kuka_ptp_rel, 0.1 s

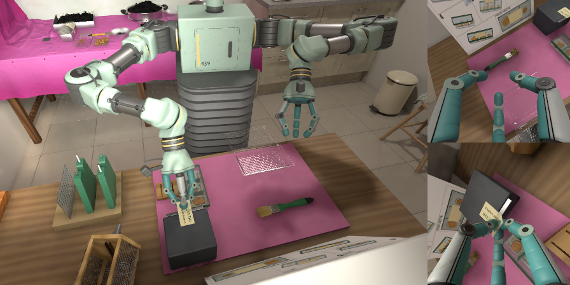R joints 87 37 -91 100 -147 81 39, 639 -155 97, 57 8 -82, -81 -12 -58, 0, tips 0 -9 146, 6 3 146, -6 3 146. L joints 108 53 -101 137 -146 86 -19, 500 188 199, 65 -15 -74, 1 -98 21, 46, tips 0 31 147, 27 -16 147, -27 -15 147. Torso joints 302. Base. Camera 1051 -126 688, -73 9 -67, 12 99 1

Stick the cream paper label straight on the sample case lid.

R: PTP_REL {A1 1.67, A2 0.17, A3 0.30, A4 0.69, A5 1.07, A6 1.42, A7 -0.66}
R: GRIP(0.3)
L: GRIP(46.3)
